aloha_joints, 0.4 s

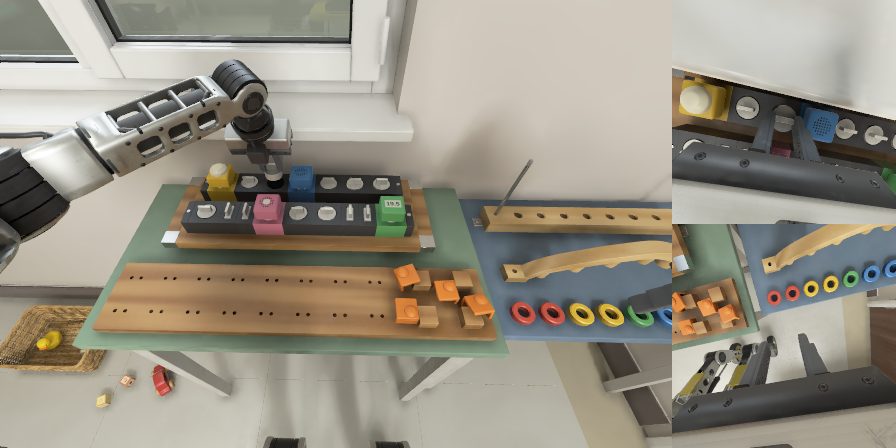R joints 88 109 -92 138 -98 78 -151, 268 -391 206, 17 -1 -98, 1 -100 1, 40. L joints 68 27 -73 76 55 -78 47, 592 152 137, 34 0 -94, 1 -100 0, 25. Torso joints 453. Base. Head 2 52. Camera 116 2 540, 62 2 -78, 3 -100 0
[1.191, 0.480, -1.266, 1.325, 0.968, -1.365, 0.824, 0.22, 1.535, 1.909, -1.609, 2.407, -1.706, 1.364, -2.636, 0.36, 0.453, 0.000, 0.000, 0.000, 0.027, 0.900]

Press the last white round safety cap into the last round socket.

[1.180, 0.478, -1.268, 1.321, 0.959, -1.351, 0.824, 0.00, 1.535, 1.909, -1.610, 2.406, -1.706, 1.364, -2.637, 0.36, 0.453, 0.000, 0.000, 0.000, 0.028, 0.900]
